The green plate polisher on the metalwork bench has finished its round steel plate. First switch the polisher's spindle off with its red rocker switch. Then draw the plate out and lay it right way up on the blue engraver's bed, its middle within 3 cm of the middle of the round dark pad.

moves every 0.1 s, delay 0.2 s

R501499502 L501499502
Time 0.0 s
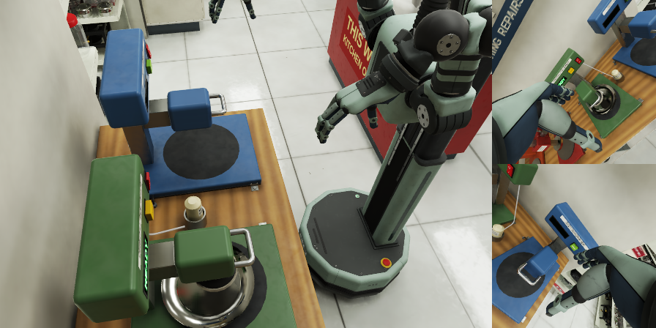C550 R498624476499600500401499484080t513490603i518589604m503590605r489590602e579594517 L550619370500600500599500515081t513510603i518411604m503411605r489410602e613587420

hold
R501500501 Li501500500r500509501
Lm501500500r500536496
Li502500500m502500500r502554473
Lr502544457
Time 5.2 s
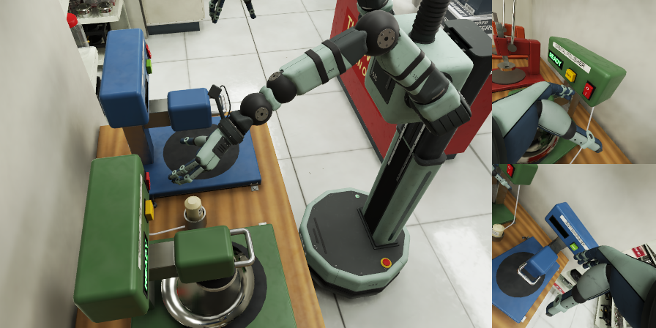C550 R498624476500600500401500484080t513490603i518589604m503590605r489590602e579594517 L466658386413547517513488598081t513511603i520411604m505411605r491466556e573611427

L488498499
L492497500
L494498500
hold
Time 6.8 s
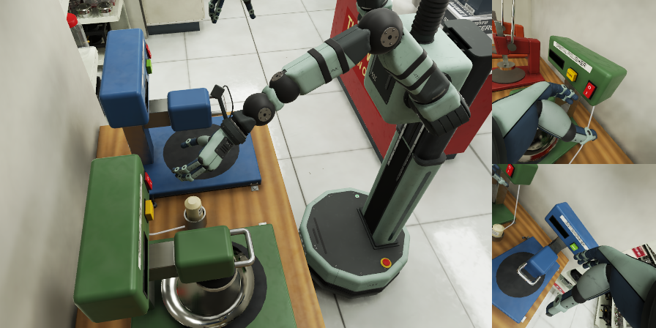C550 R498624476500600500401500484080t513490603i518589604m503590605r489590602e580594517 L476659387413547518512486598055t513495605i520427605m505427605r491466556e581603431

L539519491511490497500t500487499i500506500m500506499r500500498e513490496
L533521489513489497500t500499500i500501500m500501500r500501500e507494492
L527522488514488497500t500501500r500500501
L523522487513488497500
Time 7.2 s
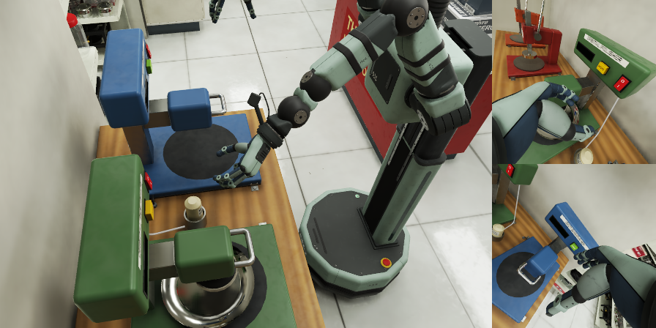C550 R498624476500600500401500484080t513490603i518589604m503590605r489590602e579594517 L494666384413547513499472596043t513487604i520432605m505431605r491466555e588598430

L521522486513488497500t500502500
L520522486513488497500
L520521486513488497500
L521521487513488497500
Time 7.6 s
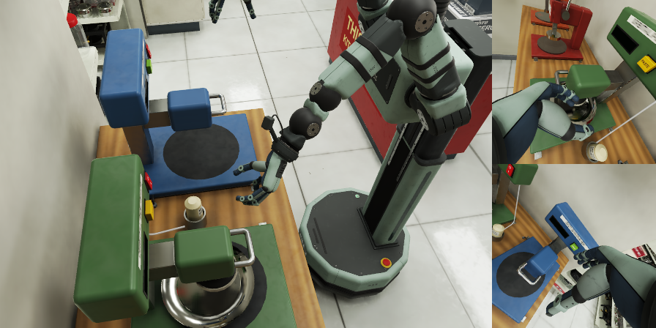C550 R498624476500600500401500484080t513490603i518589604m503590605r489590602e579594517 L504676378413549507481453586048t513491605i520431605m505430605r491466556e589597423

L521521487513488497500
L520522487513488497500
L518523487513488498500
L515524487513488498500
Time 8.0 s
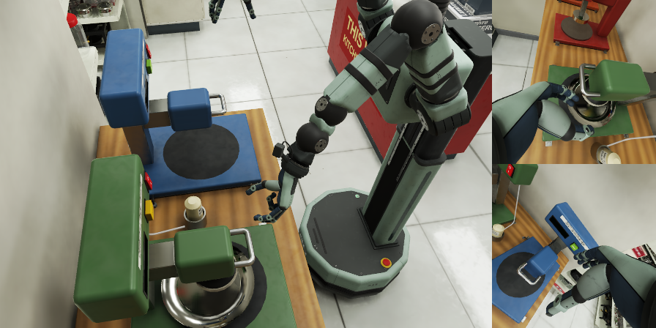C550 R498624476500600500401500484080t513490603i518589604m503590605r489590602e579594517 L512686371415552501464439570048t513491605i520431605m505430605r491466556e589598414

L511524488513488498500
L508524488513488499500
L506526488514487499500
L504527489513488499500
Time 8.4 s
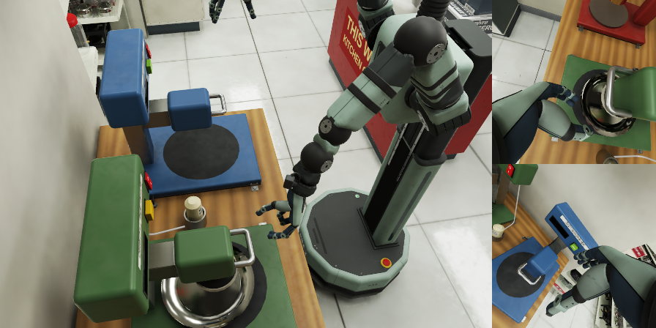C550 R498624476500600500401500484080t513490603i518589604m503590605r489590602e579594517 L518697365416555497451428548048t513491605i520431605m505430605r491466556e587602403

L501528490513488500500
L498528490512487500500
L496528490512487500500
L496527491512488501500
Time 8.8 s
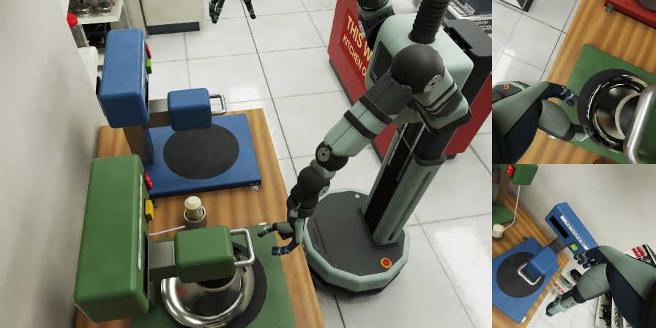C550 R498624476500600500401500484080t513490603i518589604m503590605r489590602e579594517 L519709360418557492443421522048t513491605i520431605m505430605r491466556e584611392

L496523492511490501500
L498519493508492500500
L499514496506494500500
L499509498505496501500
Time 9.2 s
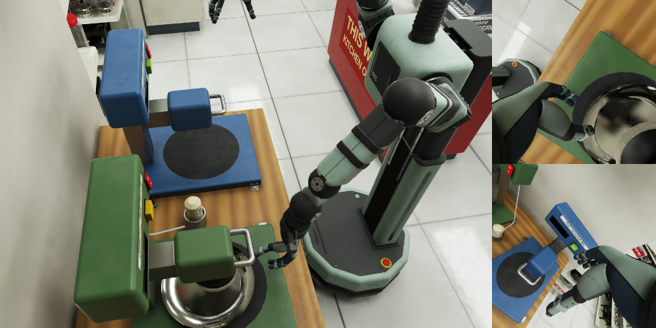C550 R498624476500600500401500484080t513490603i518589604m503590605r489590602e579594517 L516721355420558488442419498048t513491605i520431605m505430605r491466556e582621383

L499504500
L501500501500499500500
L501499501
hold
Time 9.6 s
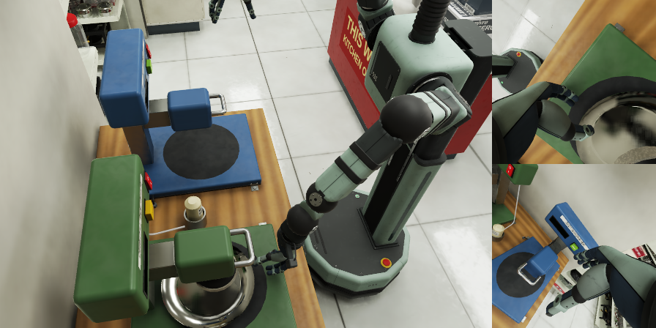C550 R498624476500600500401500484080t513490603i518589604m503590605r489590602e579594517 L516725353420559488442419491048t513491605i520431605m505430605r491466556e582624381

Lt501494500
Lt502481500
Lt501484501
Lt501484500
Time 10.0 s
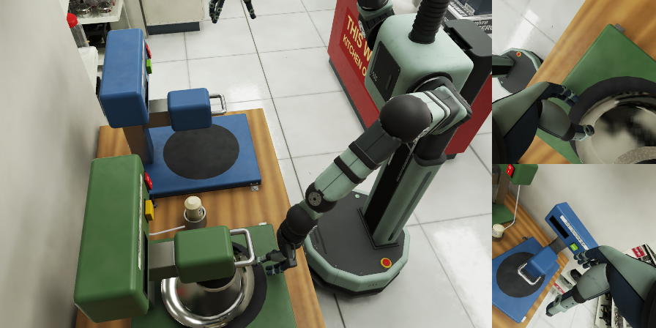C550 R498624476500600500401500484080t513490603i518589604m503590605r489590602e579594517 L516725353420559487442419491045t513488605i520431605m505430605r491466556e582624381

Lt501490500
hold
hold
hold
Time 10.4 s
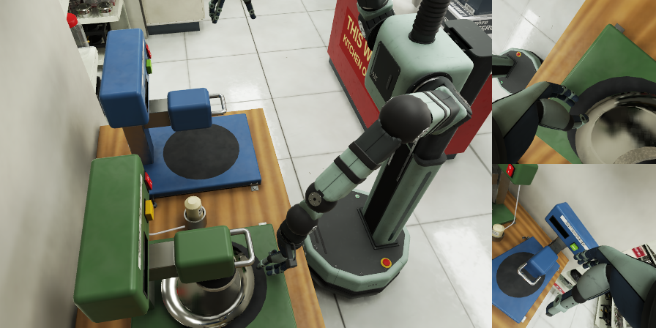C550 R498624476500600500401500484080t513490603i518589604m503590605r489590602e579594517 L516725353420559487442419491027t515470605i520431605m505430605r491466556e582624381

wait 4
L501498502
L501498503
hold
hold
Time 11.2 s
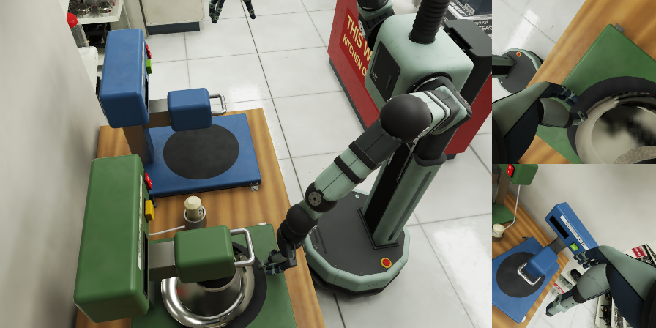C550 R498624476500600500401500484080t513490603i518589604m503590605r489590602e579594517 L516725354420559487442419491025t515468605i520431605m505430605r491466556e582623381

hold
L496505501
L490510501500500501500
L486512501
L484510500500500502500
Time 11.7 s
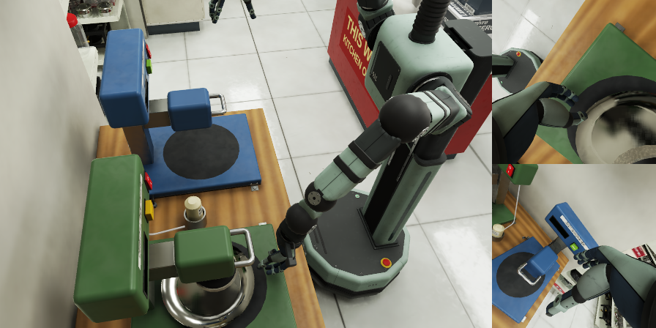C550 R498624476500600500401500484080t513490603i518589604m503590605r489590602e579594517 L514726354420559487442419491025t515468605i520431605m505430605r491466556e580626381

L484506499
L484503499
L486503499
L488503499
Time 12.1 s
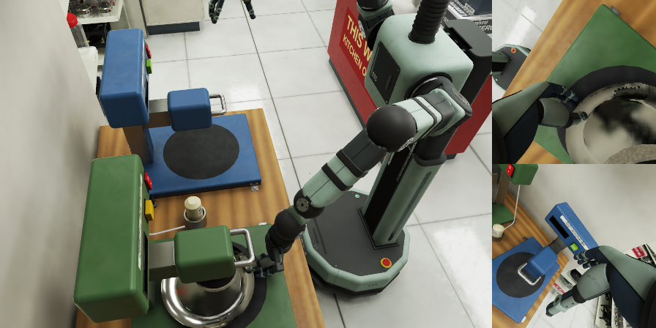C550 R498624476500600500401500484080t513490603i518589604m503590605r489590602e579594517 L507730353419557487444418491024t515468605i520431605m505432605r491466556e576632381

hold
hold
hold
hold
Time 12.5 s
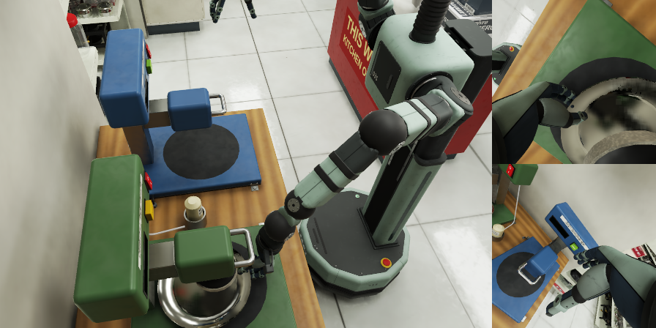C550 R498624476500600500401500484080t513490603i518589604m503590605r489590602e579594517 L503730353419558487443418490023t515468605i520431605m505434605r491466556e574635382

L493502499
L488502498499500502500
L488502499499500504500
L491501499499500506500
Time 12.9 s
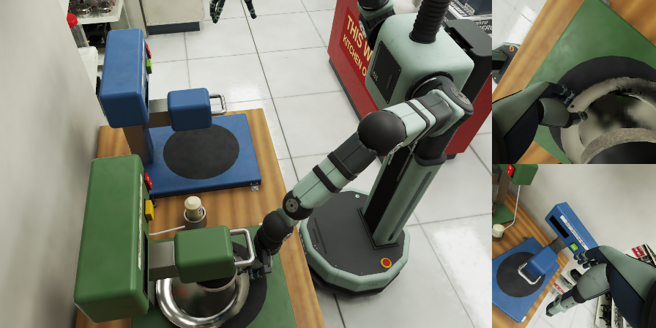C550 R498624476499600500401499484080t513490603i518589604m503590605r489590602e579594517 L501730352419557487444418491023t515468605i520431605m505434605r491466556e573637382

L493501499499500507500
L494501500499500507500e499504500
hold
hold
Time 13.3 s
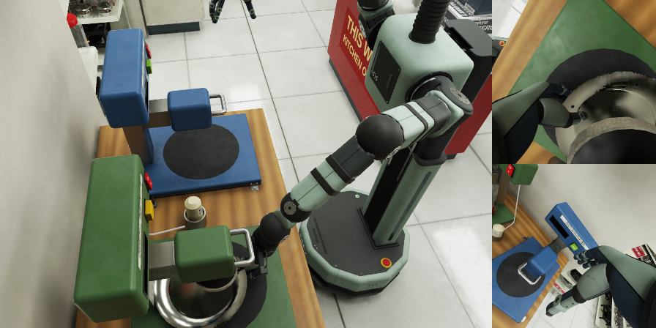C550 R498624476500600500401500484080t513490603i518589604m503590605r489590602e579594517 L497730352415550486451413491023t515468605i520431605m505434605r491466556e573638382

hold
Lt498497499i500502500m500499500
Lt498495499i500505500
Lm500499501
Li500505500m500498501
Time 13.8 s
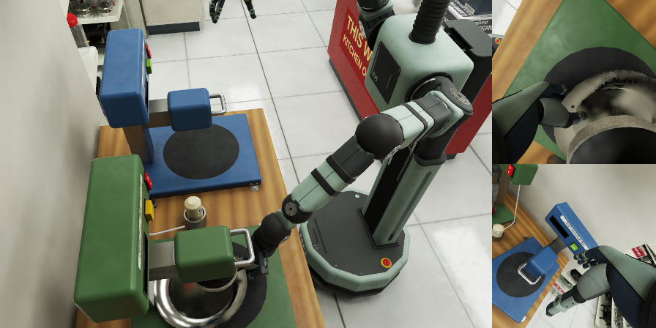C550 R498624476500600500401500484080t513490603i518589604m503590605r489590602e579594517 L497730352414549486451413491019t514465605i520432605m505435604r491466556e573638382

Lt499501500i500501500m500499501
Lt500494498i500504500m500502500r500500499
Lt502484492i499509498m500507498r500500497
Lt504474485i499514497m500512496
Lt503478486i499513497m500511497
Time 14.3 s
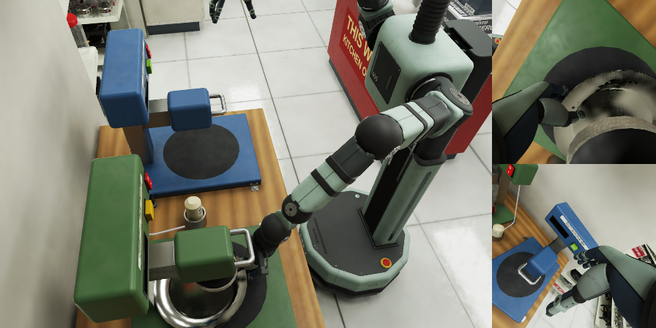C550 R498624476500600500401500484080t513490603i518589604m503590605r489590602e579594517 L497730352414549486451413491011t513461603i520436605m505437604r491466555e573638382

Lt502484490i499512497m500510497r500500498
Lt502485491r500500498
Li499512497r500500498
Lt502484490i499513497m499510498r500500498
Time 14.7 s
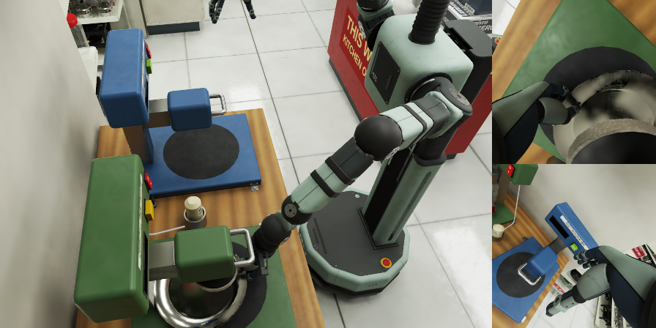C550 R498624476500600500401500484080t513490603i518589604m503590605r489590602e579594517 L497731351414549486451413491000t514451599i520441604m506441603r491466552e573638382

Lr500500498
Lr500499498
L499497501499500502500
L502497501498501503500t502483489r500499498
L507497502498501505500
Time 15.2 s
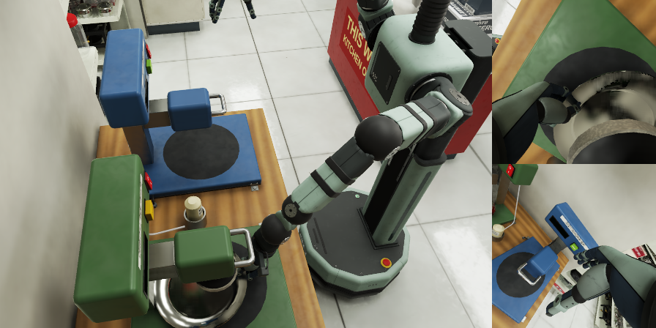C550 R498624476500600500401500484080t513490603i518589604m503590605r489590602e579594517 L497731351414549486451413491000t514451600i520441605m505442603r491465549e573638382

L513497502497501507500t502481489i498513496m500511497r500499498
L519497503497502509500
L524497504496503511500t503479488m500511496
L527496504496503512500
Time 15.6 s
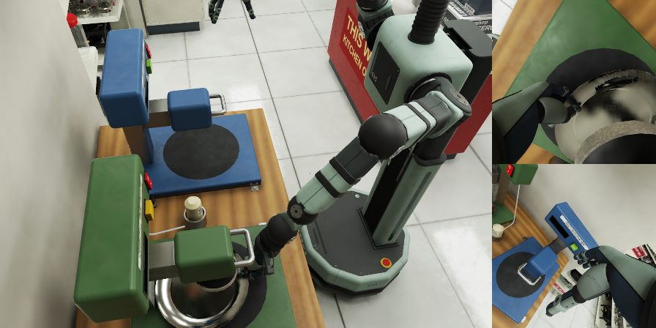C550 R498624476500600500401500484080t513490603i518589604m503590605r489590602e579594517 L500730352410542486458409495000t514452601i519441605m505442604r491464547e577634379

L530495504496503513500
L532494504496503513500t502478486i499514496m499512495
L531493503497504512500e522499483
L529493503498504511500t502476485
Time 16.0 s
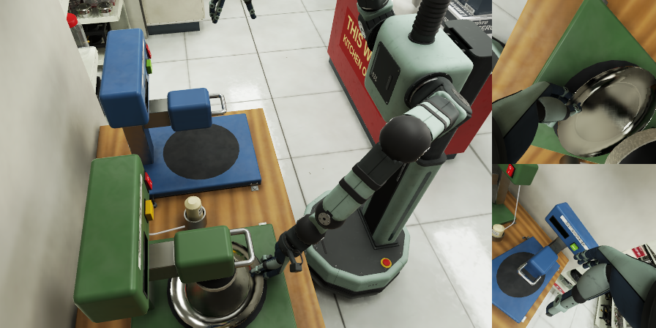C550 R498624476500600500401500484080t513490603i518589604m503590605r489590602e579594517 L512728353404524489475403502000t515453602i519441605m505442604r491464547e587630372

L523495504498503509500
L518496503498502507500
L510497502499501505500
hold
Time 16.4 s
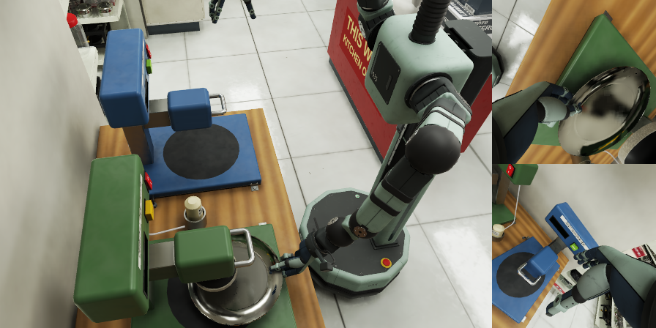C550 R498624476500600500401500484080t513490603i518589604m503590605r489590602e579594517 L523726354401510492489401507000t514453602i519441605m505442604r491464547e595631366

hold
hold
L508497507500501500500
L517497513499502499500
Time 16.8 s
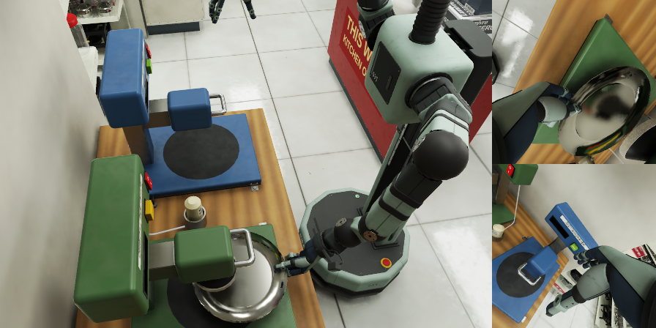C550 R498624476500600500401500484080t513490603i518589604m503590605r489590602e579594517 L525725354401508493492401507000t514453602i519441605m505442604r491464547e596632365

L523496521499503498500
L526495528499505497500
L525495536498507497500
L521496543498508497500
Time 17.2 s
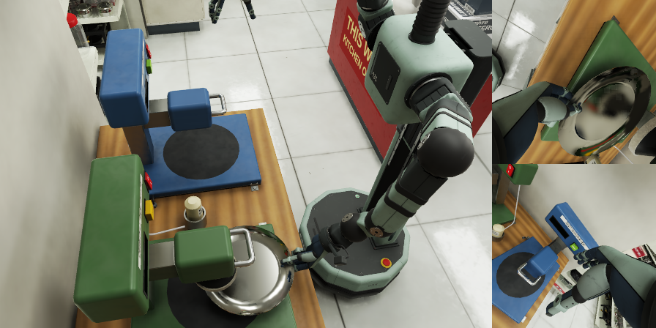C550 R498624475500600500401500484080t513490603i518589604m503590605r489590602e579594517 L532725361401511497489401508000t514453602i519441605m505442604r491464547e599627366

L512497548499509498500t502475484i499513497
L502498549500511499500
L496499549500511500500
L492499550500511500500
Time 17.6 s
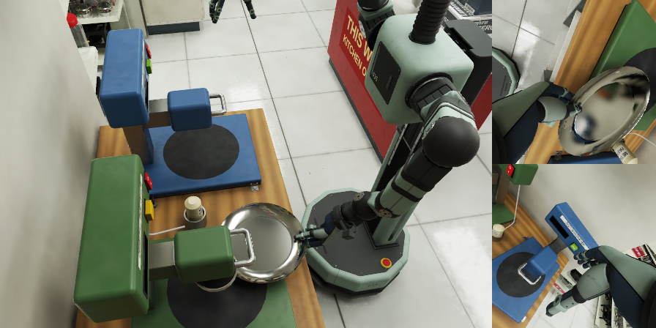C550 R498624476500600500401500484080t513490603i518589604m503590605r489590602e579594517 L539724380402515509486402512000t514453602i519441605m505442604r491464547e597625368

L490499550500511501500
L490499550500511501500e470502521
L490498549500510500500e470499527
L488498548500510501500e471499530
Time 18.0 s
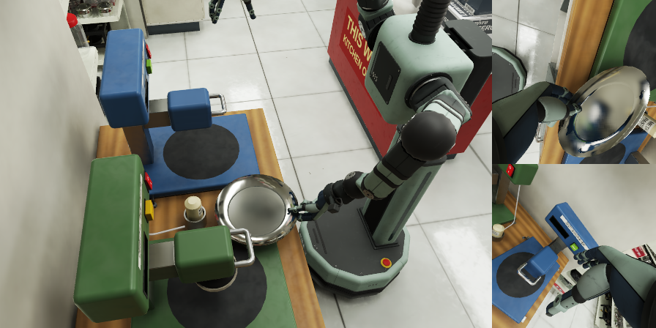C550 R498624476500600500401500484080t513490603i518589604m503590605r489590602e579594517 L535724402404516525488402514000t514452602i519440605m505441604r491464547e585626375

L484499545500509501500e472498534
L480500542500507500500e474496538
L476500539500505500500
L473500536499504500500
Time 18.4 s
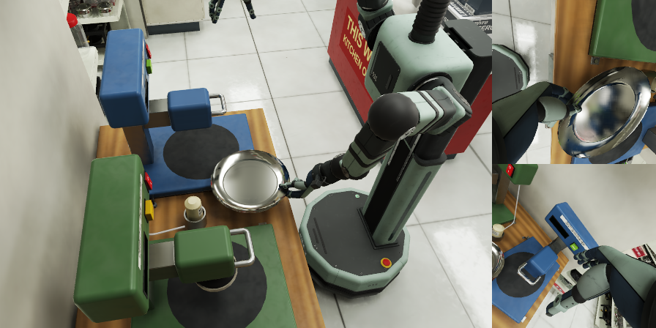C550 R498624476500600500401500484080t513490603i518589604m503590605r489590602e579594517 L529724423409516538489402516000t514452602i519440605m505441604r491464547e573625390

L471500532499503500500t501476484m500512496
L471500528500501499500
L469500526500501499500
L469500525
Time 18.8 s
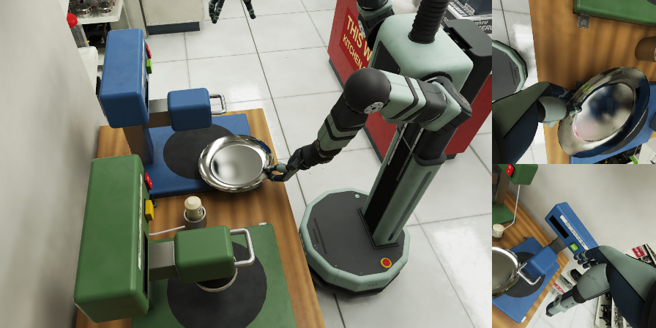C550 R498624476500600500401500484080t513490603i518589604m503590605r489590602e579594517 L516725438411517543489402517000t514452602i519440605m505441604r491464547e566624406

L469500524499500500500
L469500524499499499500
L471500523499500498500
L474501521499500497500
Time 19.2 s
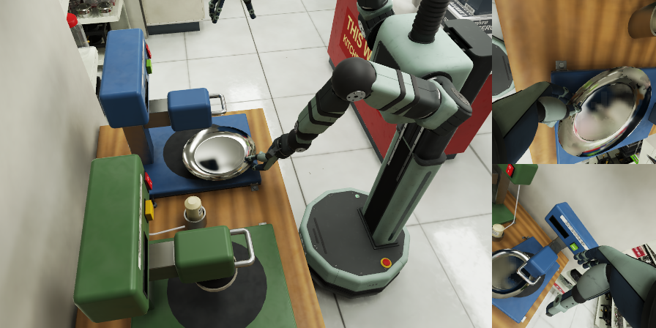C550 R498624476500600500401500484080t513490603i518589604m503590605r489590602e579594517 L502725449412519543487402518000t514452602i519440605m505441604r491464547e563627417

L482502514498499494500
L489503508496499491500
L494505504495500488500
L495505503495499486500
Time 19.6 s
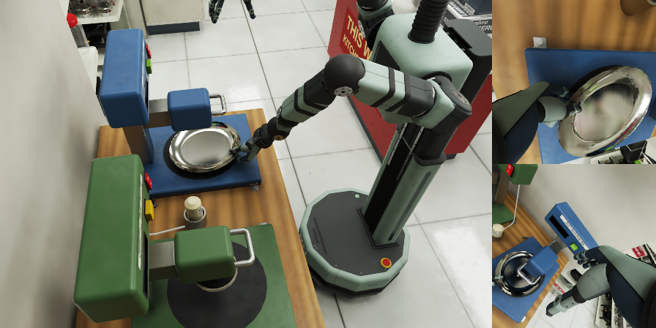C550 R498624476500600500401500484080t513490603i518589604m503590605r489590602e579594517 L492727457414528542479404520000t514452602i519440605m505441604r491464547e561630424

L496504502496499487500t501476484i499516496m500513496
L497504502496499489500e496511505
L498503501497499491500
L499501500498500494500
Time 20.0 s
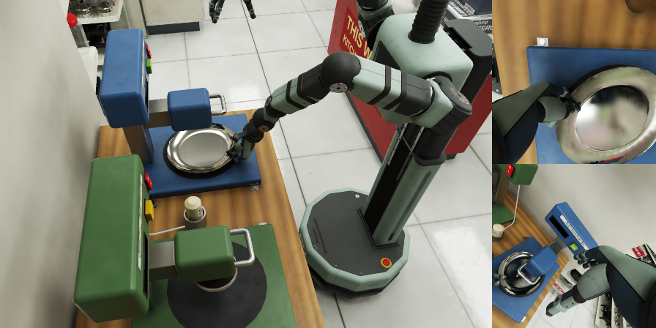C550 R498624476500600500401500484080t513490603i518589604m503590605r489590602e579594517 L490730458421547539460412526000t513450601i519440605m505442605r491464547e560633428

L500500500
hold
hold
hold
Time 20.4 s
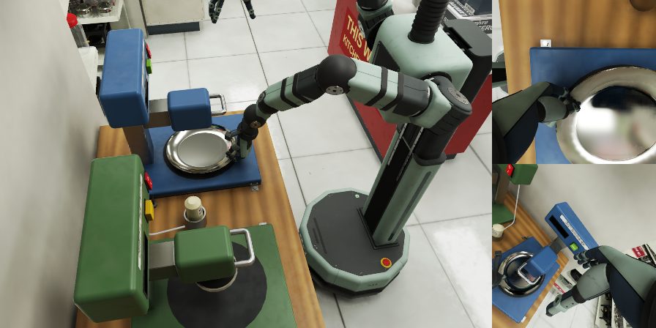C550 R498624476500600500401500484080t513490603i518589604m503590605r489590602e580594517 L489731458425555537453416529000t513450601i519440606m505442605r491464547e559634429

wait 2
L502500499
Li499517495m500513495
hold
L501500499
hold
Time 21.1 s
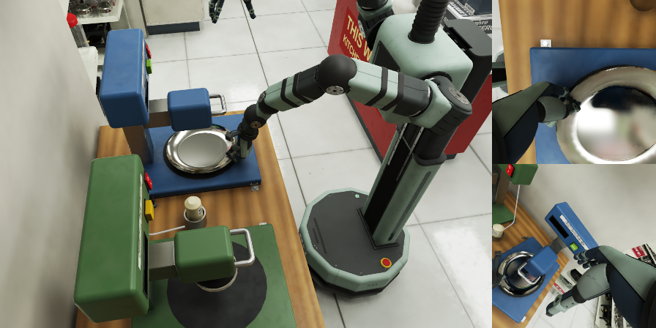C550 R498624476500600500401500484080t513490603i518589604m503590605r489590602e579594517 L489731458425555537453416529000t513450601i520441606m505443605r491464547e559634428

hold
L501499499500499499500t501488493i499508498m500506497
L501498499501499498500t500499500i500500501m500499500
L501498500501499498500t500501500i500499500
L501497500501499498500
L501497501501498498500t499500499i500500499m500500499
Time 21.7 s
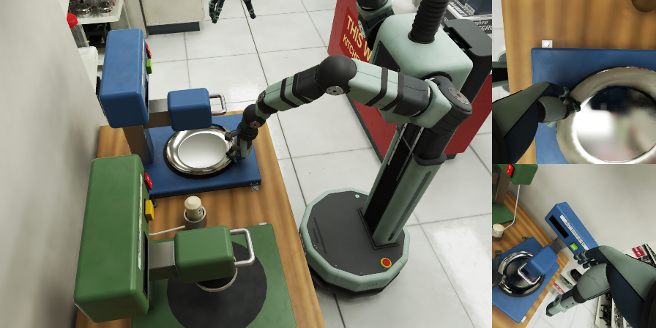C550 R498624476500600500401500484080t513490603i518589604m503590605r489590602e579594517 L489731458426556537451417527000t514452602i520439606m505441605r491464547e559635428

L502497500t499501499i500499500m500499500
L505497499501499499500t499506500i500495500m500496500
L508497497t500517501i500492500m500491500r500501504
L510497495500500500500t500524502i500490499m500487499r500502505
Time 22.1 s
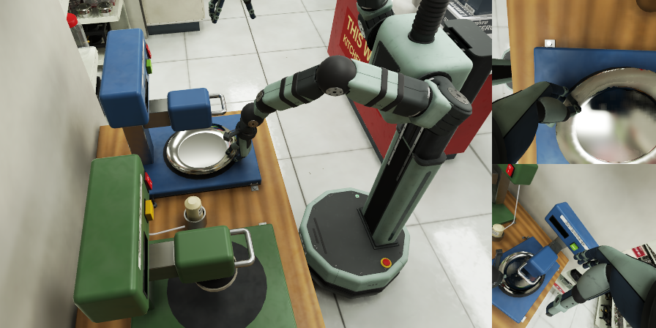C550 R498624476500600500401500484080t513490603i518589604m503590605r489590602e579594517 L490730457427558536448418525002t513453601i520438606m505439605r491464547e559634427

L512497495t500527503i500491500m500485499r500502506
L515495494501501502500t499523502i500491500m500483499r500501505
L518492491502502503500t499516501i500493500m500483499
L523488488503502505500t500509500i500497499m500486498r500500502
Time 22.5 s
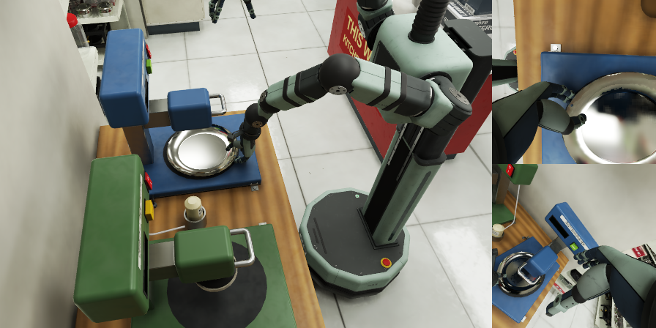C550 R498624476500600500401500484080t513490603i518589604m503590605r489590602e579594517 L494729456426557536448418525039t513479604i520426606m505427605r491466552e561630424

L527484486504502507500m500493499
L530481486504503508500i500502500m500505501
L530481486504503508500t500501500i500502500m500510502
L524484489504503506500i500503500m500510501
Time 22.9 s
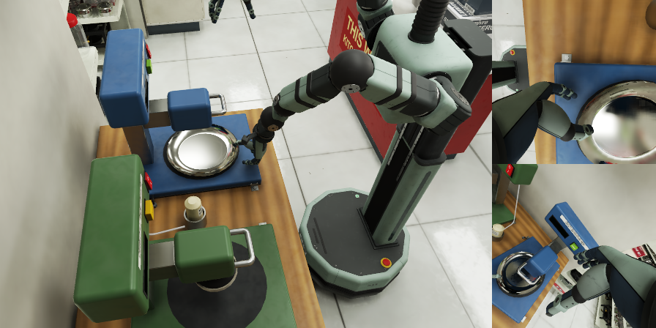C550 R498624476500600500401500484080t513490603i518589604m503590605r489590602e579594517 L504723450423549541457413522061t513490604i520422605m505411603r491466555e567620414

L518488492503502505500i500503500m500507500
L509494496i500503500m500505500
L503498500i500503500
Li500503500m500503500
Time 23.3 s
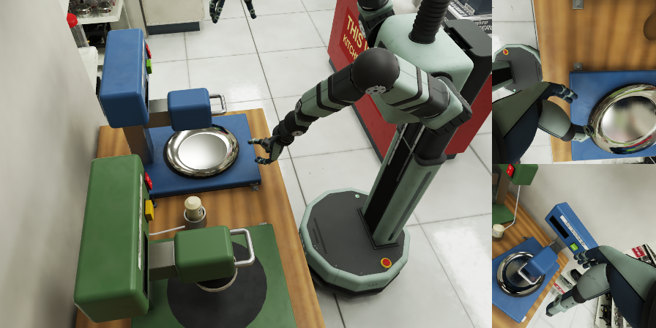C550 R498624476500600500401500484080t513490603i518589604m503590605r489590602e579594517 L513717446420539546466408519054t513491604i520425605m505423605r491466555e572616406

Li500503500m500503500
Lm500503500
Lm500503500
Lm500503500
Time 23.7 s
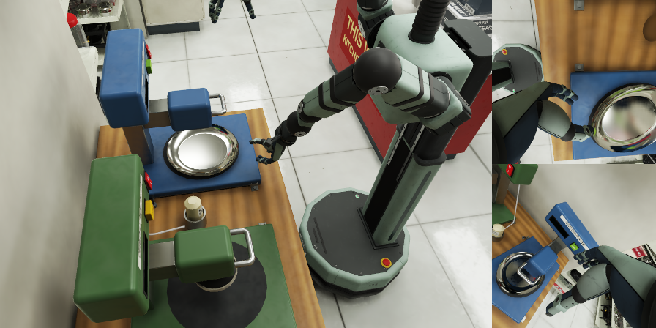C550 R498624476500600500401500484080t513490603i518589604m503590605r489590602e579594517 L513717446420540546465408519051t513491604i520429605m505427605r491466555e572615406

hold
hold
hold
hold
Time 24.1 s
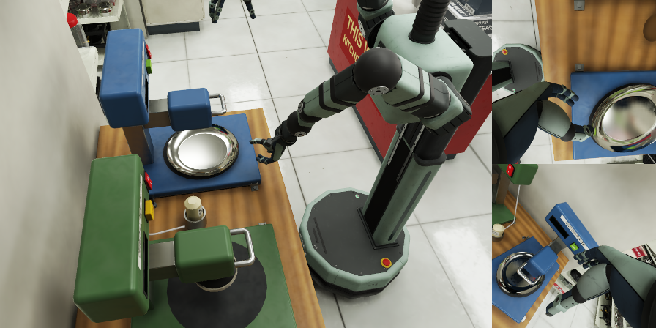C550 R498624476500600500401500484080t513490603i518589604m503590605r489590602e579594517 L513717446420540546465408519049t513491604i520430605m505430605r491466555e572616406

hold
hold
hold
hold
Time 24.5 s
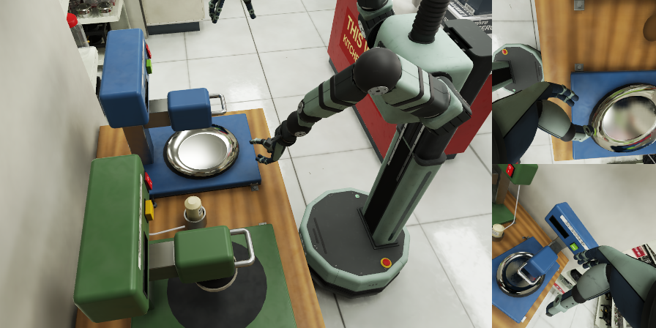C550 R498624476500600500401500484080t513490603i518589604m503590605r489590602e579594517 L513717446420540546465408519049t513491604i520430605m505430605r491466555e572616406

done
